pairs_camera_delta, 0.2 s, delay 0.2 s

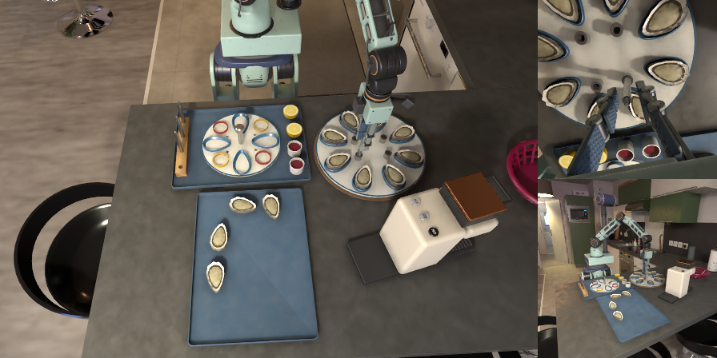R 273 -114 1092, 2 53 85, 11 84 -53, 30. Base. Camera 973, -1 -54 -84

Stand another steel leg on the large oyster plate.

position x=-25 y=-32 z=-48 rotation rx=-0.1 ry=+0.3 rz=+0.4 grip=+6 | base forward=+0 left=+0 turn_left=+0.0
